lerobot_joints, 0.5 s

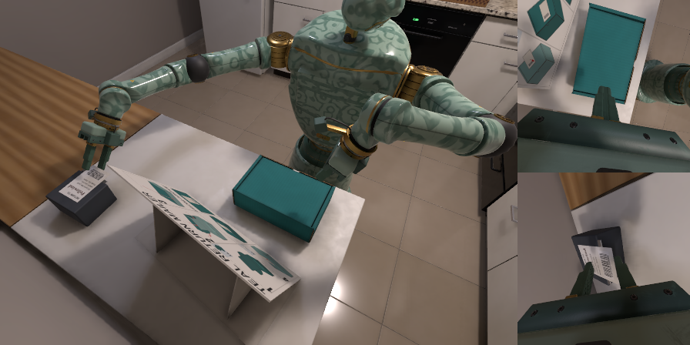R joints 101 45 -68 41 -117 60 64, 800 -508 894, 72 0 -70, -70 -3 -72, 38. L joints 121 32 -82 86 -103 106 -67, 585 98 987, 2 -35 -94, -100 1 -3, 0. Torso joints 157. Base. Camera 1014 156 1469, -57 -31 -76, -49 87 1
{"right_j1.pos": 100.8, "right_j2.pos": 45.4, "right_j3.pos": -67.8, "right_j4.pos": 40.6, "right_j5.pos": -116.7, "right_j6.pos": 60.4, "right_j7.pos": 63.8, "right_grip.pos": 35, "left_j1.pos": 121.0, "left_j2.pos": 32.4, "left_j3.pos": -81.5, "left_j4.pos": 86.2, "left_j5.pos": -103.4, "left_j6.pos": 106.4, "left_j7.pos": -67.5, "left_grip.pos": 0, "t1.pos": 156.5, "forward.pos": 0.0, "left.pos": 0.0, "turn_left.pos": 0.0}

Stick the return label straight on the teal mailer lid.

{"right_j1.pos": 100.8, "right_j2.pos": 45.4, "right_j3.pos": -67.8, "right_j4.pos": 40.5, "right_j5.pos": -116.6, "right_j6.pos": 60.4, "right_j7.pos": 63.7, "right_grip.pos": 0, "left_j1.pos": 121.1, "left_j2.pos": 32.3, "left_j3.pos": -81.6, "left_j4.pos": 86.1, "left_j5.pos": -103.5, "left_j6.pos": 106.4, "left_j7.pos": -67.5, "left_grip.pos": 0, "t1.pos": 156.4, "forward.pos": 0.0, "left.pos": -0.1, "turn_left.pos": 0.0}
